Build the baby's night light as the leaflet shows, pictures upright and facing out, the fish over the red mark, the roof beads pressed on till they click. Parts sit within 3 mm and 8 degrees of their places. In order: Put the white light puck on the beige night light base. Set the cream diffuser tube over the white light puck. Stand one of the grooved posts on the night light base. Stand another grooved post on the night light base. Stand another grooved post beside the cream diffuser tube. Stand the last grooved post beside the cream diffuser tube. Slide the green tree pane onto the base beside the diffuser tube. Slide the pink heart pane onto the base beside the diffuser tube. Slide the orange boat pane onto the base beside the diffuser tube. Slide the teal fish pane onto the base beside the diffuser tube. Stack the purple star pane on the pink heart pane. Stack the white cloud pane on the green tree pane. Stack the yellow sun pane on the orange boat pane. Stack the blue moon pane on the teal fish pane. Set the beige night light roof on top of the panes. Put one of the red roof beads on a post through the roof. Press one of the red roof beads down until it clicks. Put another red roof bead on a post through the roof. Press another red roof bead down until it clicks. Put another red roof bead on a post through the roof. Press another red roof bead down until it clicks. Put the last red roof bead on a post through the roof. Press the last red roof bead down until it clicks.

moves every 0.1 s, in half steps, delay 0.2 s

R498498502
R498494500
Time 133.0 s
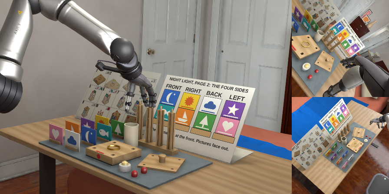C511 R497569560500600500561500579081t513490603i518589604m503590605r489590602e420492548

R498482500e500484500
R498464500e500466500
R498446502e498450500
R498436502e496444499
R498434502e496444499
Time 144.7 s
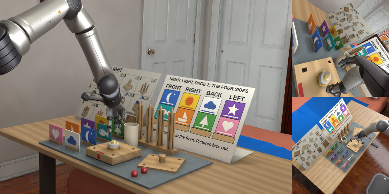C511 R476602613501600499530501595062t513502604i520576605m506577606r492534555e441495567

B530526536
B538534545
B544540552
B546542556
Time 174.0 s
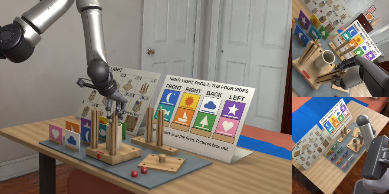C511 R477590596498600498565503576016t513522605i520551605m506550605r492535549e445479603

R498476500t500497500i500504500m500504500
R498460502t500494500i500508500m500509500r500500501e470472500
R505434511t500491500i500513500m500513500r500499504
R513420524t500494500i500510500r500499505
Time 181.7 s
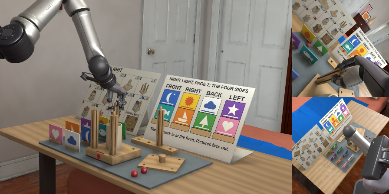C511 R476589631499600502570500571016t512523605i520552606m505553605r492535548e428482628

R498472500t500497500i500504500m500504500
R498456500500504500500t500494500i500508500m500506500r500500501
R502440500500526500500t501490499i499512499m500511500r500499504
R508432501500550500500t501492499m500509500r500499505
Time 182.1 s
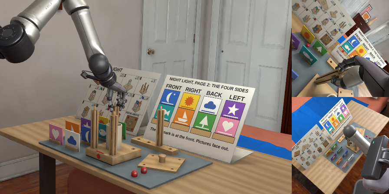C511 R476586631499600502571499571025t512520605i520557606m505557605r492535548e426479626

R522434503500572498500r500499505
R538442505498584500500t500499500i500502500
R563462509498590500500r500500502
R585480512498592500500r500500501
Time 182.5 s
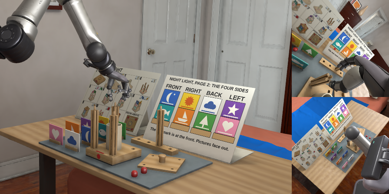C511 R478577631500600502587499549041t513512604i519566605m505566605r492534554e418473623

R603500514498592500500
R613510516498592500500
R617516516498592500500
R617518514498592500500e585580528
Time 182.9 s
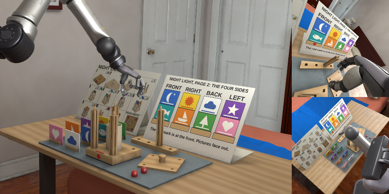C511 R495574633500600501600500492041t512512604i520567605m505566605r492534555e420476625

R609520513498586500500
R596522509500576498500
R568530505500554498500
R540536503500534498500
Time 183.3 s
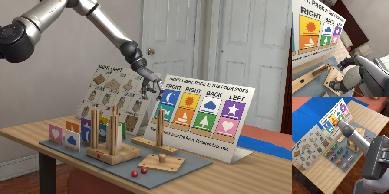C511 R511577636499600500587500450041t512513604i520567605m505566605r492534555e431486629

R518528502
hold
hold
R498500498
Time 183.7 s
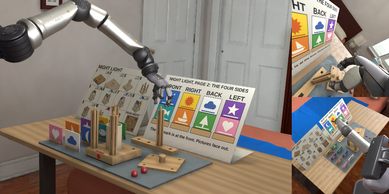C511 R519583637500600500575500434041t512513604i520567605m505566605r492534555e440498631

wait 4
R498496500
hold
hold
R496508497500502500500t500505500i500495500m500495500
R496522497500504500500
R496536497t500505500i500495500m500495500
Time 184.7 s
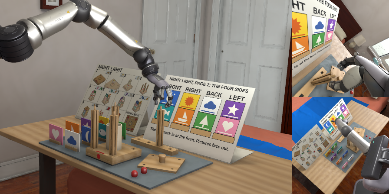C511 R519583637500600500575500434041t512513604i520566605m505566605r492534555e440499631

R496542499500504500500t500504500i500495500m500495500
R496540499t500504500i500495500m500495500
R496534499t500504500i500495500m500495500
R498520500t500504500i500495500m500495500
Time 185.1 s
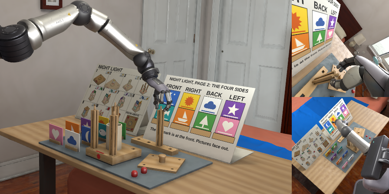C511 R519588636500600500574500432030t513518605i520560605m505560605r492534555e440502632

R498510498t500505500i500495500m500495500
Rt500505500i500495500m500495500
Rt500502500i500495500m500494500
Rt500504499i500499499m500498499
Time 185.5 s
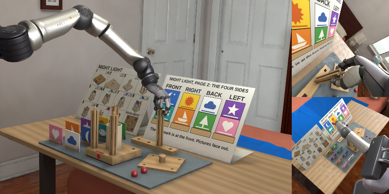C511 R519592637500600500573500432018t513523605i520553605m505553606r492534555e441505633

Rt501509498i500498499m500498498r500500498
Rt501510497
Ri499496499m500496499r500500498
Ri499495499r500500498
